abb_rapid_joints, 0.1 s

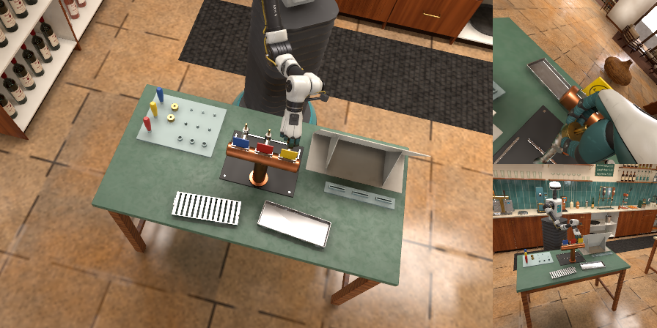R joints 39 2 81 -13 -86 21, 615 -289 227, 0 0 -100, 90 -43 0, 21, tips 19 28 124, 25 63 125, 6 66 125, -10 43 56, -22 42 51. Torso joints 437. Base. Camera 1254 -804 1552, -40 21 -89, 36 93 6
MoveAbsJ [39.2,2.2,81.4,-12.6,-85.8,21.4], vmax, fine, tool0;
g_MoveTo 21.1;
Set_thumb [18.7,28.5,123.7];
Set_index [24.7,62.6,124.9];
Set_middle [5.8,66.4,125.4];
Set_ring [-10.3,43.0,55.9];
Set_little [-22.0,42.0,50.9];
Set_torso [437.3];
Set_base [0.0,0.0,0.0];

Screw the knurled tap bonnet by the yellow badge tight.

MoveAbsJ [39.0,2.1,81.6,-13.2,-85.9,21.8], vmax, fine, tool0;
g_MoveTo 6.2;
Set_thumb [24.3,59.4,110.8];
Set_index [21.2,46.2,118.5];
Set_middle [5.5,48.9,117.8];
Set_ring [-10.6,42.4,55.6];
Set_little [-21.6,42.0,50.8];
Set_base [-0.1,0.0,0.0];
